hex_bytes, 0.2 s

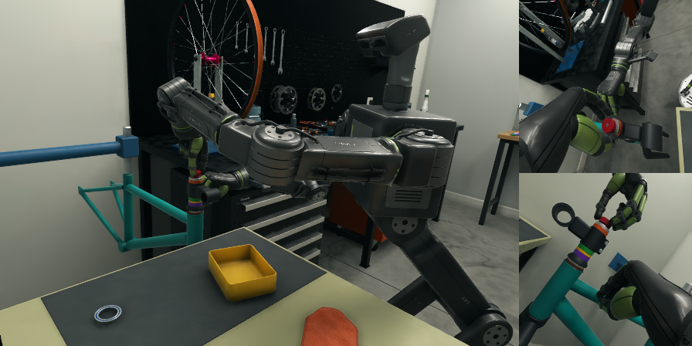R -156 397 983, -61 70 -38, -60 -72 -36, 0, tips 14 42 123, 21 51 126, 4 50 125, -12 51 122, -28 53 109. L -149 265 893, -1 100 0, -15 0 -99, 32, tips 15 -24 124, 23 -71 125, 6 -71 125, -10 -40 66, -21 -39 60. Base. Camera 414, 2 28 96, 100 -6 0

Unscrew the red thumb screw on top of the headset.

7FC7FE7FE800800800FFF8078108098008008008008008008008008008008008008037FB80181980CB50A49800800800800800800800800800800800800800800800800800800
